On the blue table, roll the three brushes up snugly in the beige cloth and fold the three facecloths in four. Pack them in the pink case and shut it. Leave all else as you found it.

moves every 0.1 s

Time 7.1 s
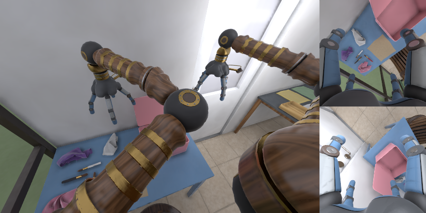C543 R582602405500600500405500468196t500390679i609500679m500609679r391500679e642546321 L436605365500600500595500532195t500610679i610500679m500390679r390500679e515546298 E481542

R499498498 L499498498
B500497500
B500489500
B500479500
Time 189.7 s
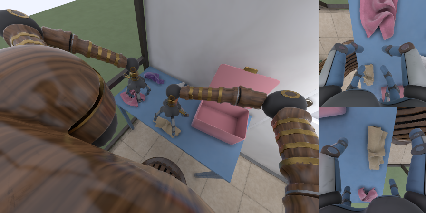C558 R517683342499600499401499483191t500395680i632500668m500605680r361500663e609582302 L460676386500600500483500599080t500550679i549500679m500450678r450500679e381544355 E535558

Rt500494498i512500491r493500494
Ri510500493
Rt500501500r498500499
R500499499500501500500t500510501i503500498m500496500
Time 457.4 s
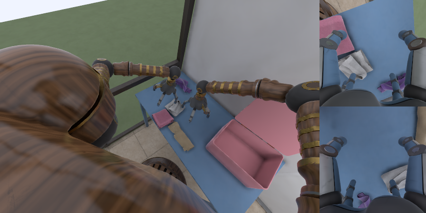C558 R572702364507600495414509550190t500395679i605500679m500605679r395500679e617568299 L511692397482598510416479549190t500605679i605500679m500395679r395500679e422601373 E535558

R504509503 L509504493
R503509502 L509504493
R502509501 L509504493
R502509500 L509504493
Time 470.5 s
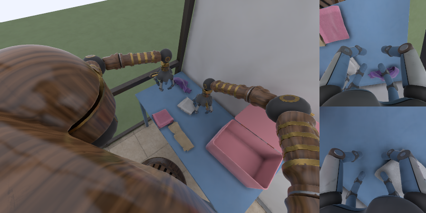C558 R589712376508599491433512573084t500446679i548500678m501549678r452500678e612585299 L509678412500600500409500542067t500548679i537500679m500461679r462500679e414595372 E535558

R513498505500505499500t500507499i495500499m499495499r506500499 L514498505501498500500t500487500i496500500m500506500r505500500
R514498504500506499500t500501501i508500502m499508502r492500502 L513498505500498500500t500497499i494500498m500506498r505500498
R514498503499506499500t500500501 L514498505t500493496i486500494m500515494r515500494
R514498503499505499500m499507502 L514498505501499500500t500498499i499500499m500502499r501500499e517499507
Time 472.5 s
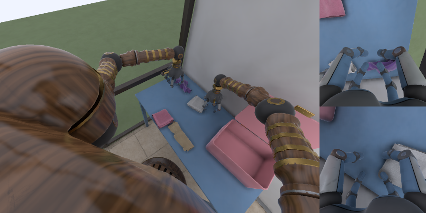C559 R611711379508598482460520589080t500450679i550500679m500550679r451500679e607591300 L530680421500600499406500534044t500532679i531500678m500469679r469500679e435595379 E535558

R511497490498506499500 L511500502500499500500
R511497488499506499500 L511500503
R511498487499506499500 L511500503501499500500
R512498486498506499500 L511499502501498500500
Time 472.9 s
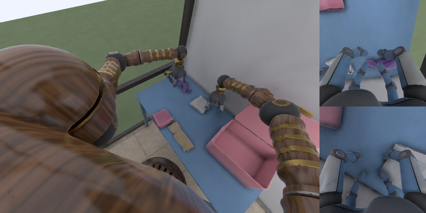C559 R617711375507597479469523593080t500450679i550500679m500550679r451500679e611591297 L535681423500600500405500532044t500532679i531500678m500469679r469500679e441596380 E535558

R511497485498506499500e499504500 L511499502
R509494487498504500500 L511500503500499499500
R504487493499502500500 L511500503500499499500e516499502
R497479497 L510500503501499500500
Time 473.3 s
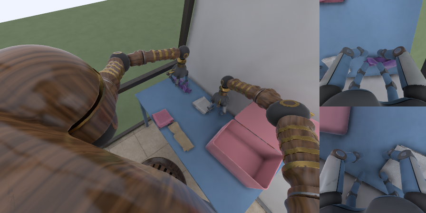C559 R620709371506597476475525594080t500450679i550500679m499550679r451500679e615588295 L540682425500600499405500530044t500532679i531500678m500469679r469500679e445595380 E535558

R491469498 L511499502501499500500
R483465498502499501500m501500500 L510499502500498500500
R476465496505496503500e518474493 L510499502
R471467493508494504500e522472489 L510499502
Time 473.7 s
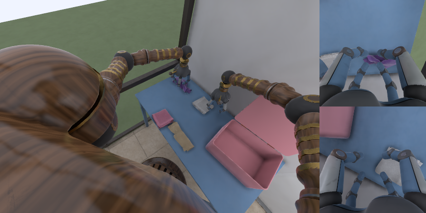C559 R613695371506598480473521594080t500450679i550500679m500550679r451500679e623576292 L544682426500600499404500528044t500532679i531500678m500469679r469500679e451595381 E535558

R464468490509492505500e521473487 L511499502501499500500
R461471489510491505500e519478486 L511499502
R463476488511491504500e516481487 L510500503500499500500
R470483489509493504500 L509500502500499500500
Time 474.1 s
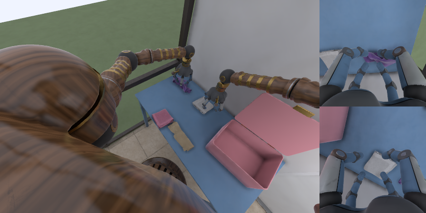C558 R599684368503600494461507592080t500450679i550500679m500550679r451500679e633562286 L548683428500600500404500527044t500532679i531500678m500469679r469500679e457595381 E535558

R484491494504496503500
hold
L500498499
hold
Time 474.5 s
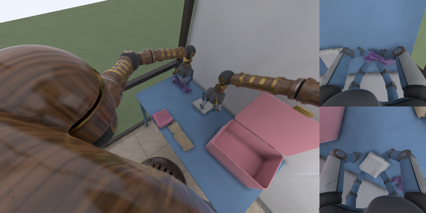C559 R593682366500600500457500590080t500450679i550500679m500550679r451500679e635560284 L550683429499600500404500527044t500532679i531500678m500469679r469500679e458595381 E535558

R500498498
hold
R501498497
hold
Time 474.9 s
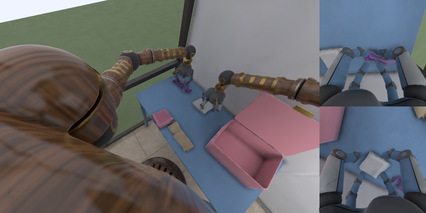C558 R593682366500600500457500590080t500450679i550500679m500550679r451500679e635560284 L550683429500600500404500527044t500532679i531500678m500469679r469500679e458595381 E535558

hold
hold
L503505505502500499500
L506511511503500498500
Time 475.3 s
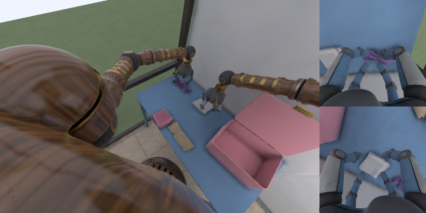C558 R593682366500600500457500590080t500450679i550500679m500550679r451500679e635560284 L551684430500600501404500527044t500532679i531500678m500469679r469500679e459595381 E535558

L507514512503500498500
L507513512504500498500
L506513512504500498500
L506513512504500498500
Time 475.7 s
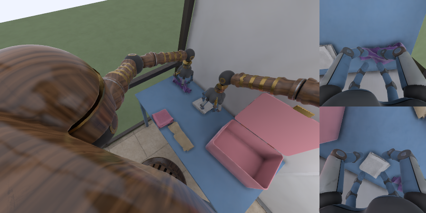C559 R593682366500600500457500590080t500450679i550500679m500550679r451500679e635560284 L554692437503600506404502527044t500532679i531500678m500469679r469500679e463598380 E535558

L506512512504499498500
L506512512504499498500
L506514511504500498500
L505515509504500498500e517506496
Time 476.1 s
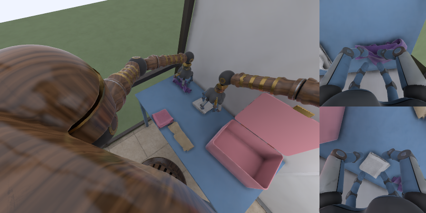C559 R593682366500600500457500590080t500450679i550500679m500550679r451500679e635560284 L557699443506599510404503526044t500532679i531500678m500469679r469500679e468601378 E535558

L504516505
L502517502
L501520500
L501519499
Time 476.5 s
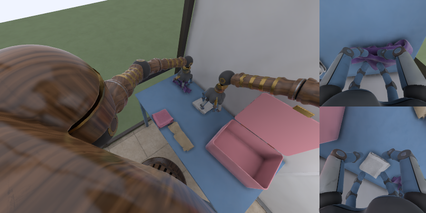C559 R593682366500600500457500590080t500450679i550500679m500550679r451500679e635560284 L558708445507599512404503526044t500532679i531500678m500469679r469500679e473604376 E535558

L498515495
L495510491
L492505485r499500500
L489500481
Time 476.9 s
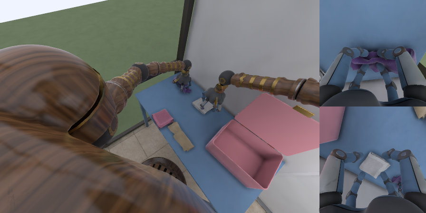C559 R593682366500600500457500590080t500450679i550500679m500550679r451500679e635560284 L555713440507599512404503526044t500532679i531500678m500469679r468500679e470608375 E535558

L489498479e482504499
L489498479e485503500
L489498479
L489498479
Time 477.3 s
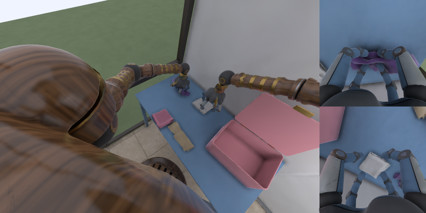C558 R593682366500600500457500590080t500450679i550500679m500550679r451500679e635560284 L550713432507599513404503526044t500532679i531500678m500469679r468500679e459610375 E535558

L489498480
L489498480
L489498479
L490498479
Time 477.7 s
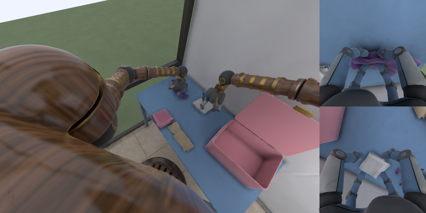C558 R593682366500600500457500590080t500450679i550500679m500550679r451500679e635560284 L546713423507599513404503526044t500532679i531500678m500469679r468500679e450612374 E535558

L491496482e491501498
L493492485
L497485491
L500480496
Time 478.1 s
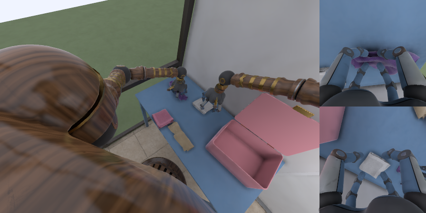C558 R593682366500600500457500590080t500450679i550500679m500550679r451500679e635560284 L543709419507599513404503526044t500532679i531500678m500469679r468500679e444611373 E535558

L505478501497497501500
L509478504495494502500
L511479506494493503500
L511479506494492503500
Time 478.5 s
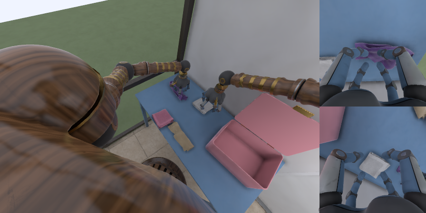C558 R593682366500600500457500590080t500450679i550500679m500550679r451500679e635560284 L546701420504600507402503519044t500532679i531500678m500469679r468500679e449607376 E535558

L511480505495492503500
L509481505495493503500
L506487503
L502494500
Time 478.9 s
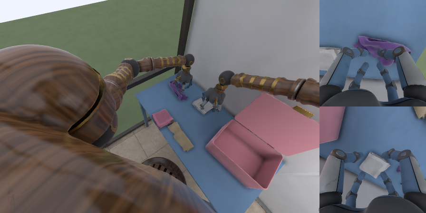C558 R593682366500600500457500590080t500450679i550500679m500550679r451500679e635560284 L550695423500600500400500509044t500532679i531500678m500469679r468500679e457604378 E535558

Le505499501
hold
hold
L503502502501499502500t500497500i498500500m500502500r502500500
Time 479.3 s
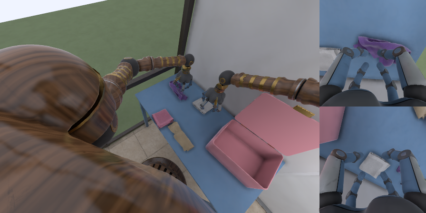C558 R593682366500600500457500590080t500450679i550500679m500550679r451500679e635560284 L550695423499600500400499509044t500532679i531500678m500469679r468500679e457603378 E535558

L505507505502498504500t500495500i496500500m500504500r505500500
L505510506503497505500t500495500i496500500m500504500
L504510506503497505500t500495500i496500500m500505500r505500500
L504509506503498505500t500495500i496500500m500505500r505500500
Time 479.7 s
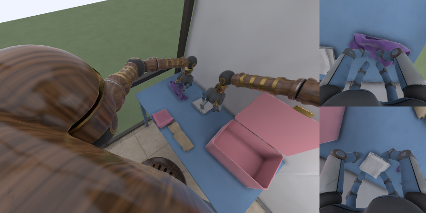C559 R593682366500600500457500590080t500450679i550500679m500550679r451500679e635560284 L552700426492600503400492505032t500525679i527500679m500473679r473500679e465603378 E535558

L504509506503498505500t500495500i496500500m500505500r505500500
L504509506504498505500t500495500i495500500m500505500r505500500
L504509506504498505500t500495500i495500500m500505500r505500500
L504509505503498505500t500495500i495500500m500505500r505500500
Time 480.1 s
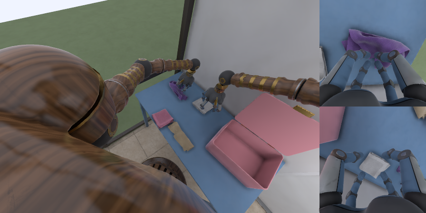C558 R593682366500600500457500590080t500450679i550500679m500550679r451500679e635560284 L553705430484598507401484501020t500519679i521500679m500479679r479500679e475603376 E535558

L504510504503498504500t500495500i495500500m500505500r506500500
L503511502502499502500t500495500i495500500m500505500r506500500
L501511500t500495500i495500500m500506500r506500500
L501512499i495500500m500505500r505500500
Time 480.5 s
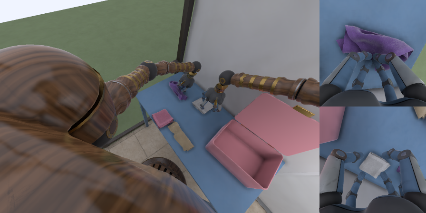C558 R593682366500600500457500590080t500450679i550500679m500550679r451500679e635560284 L554710431481598508402481500009t500513679i516500679m500484679r485500680e482605374 E535558

L501512499t500497499i496500498m500504498r504500498
L503509498t500500499i497500499m500502499r502500499
L505506496i498500500m500501500
L508502494
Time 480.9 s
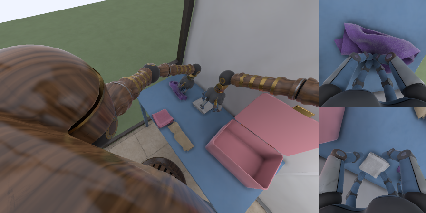C558 R593682366500600500457500590080t500450679i550500679m500550679r451500679e635560284 L556715431481598509402481500004t500513679i513501679m499489678r487500679e486607372 E535558

L512500493r502500499e523499493
L514500492t500496498i495499497m501504497r507500496
L514499492t500495498i494499497m501505497r508499496
L514499491
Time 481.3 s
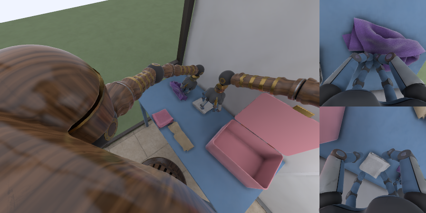C558 R593682366500600500457500590080t500450679i550500679m500550679r451500679e635560284 L562715429481598509402481500003t500512679i511501678m500490677r488501679e492606371 E535558

L513499491i495499497
L513499491t500500501i501499500m500498501r500499500
L512499492t500500501i501499501m500498502
L508499494t500499500m500498502
